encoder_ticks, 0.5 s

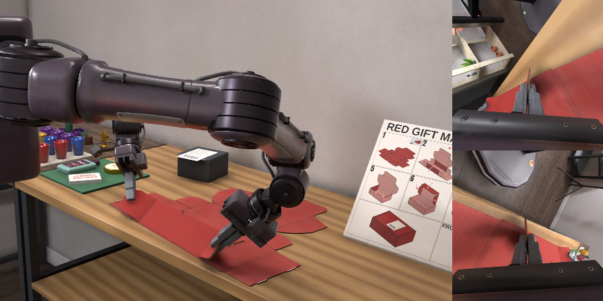R joints 85 48 -110 80 -59 44 83, 463 -177 51, -31 62 -72, -57 49 66, 3. L joints 73 47 -90 76 -73 36 75, 462 169 51, -32 -62 -72, 56 48 -67, 3. Torso joints 757. Base. Camera -219 -995 543, 62 74 -26, 77 -64 3
3021,2590,791,2958,1374,2554,2989,3,2880,2582,1019,2914,1213,2459,2904,3,757,0,0,2048

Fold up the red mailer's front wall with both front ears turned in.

3021,2530,779,2882,1320,2609,3048,3,2959,2526,888,2858,1238,2555,3006,4,756,0,0,2048
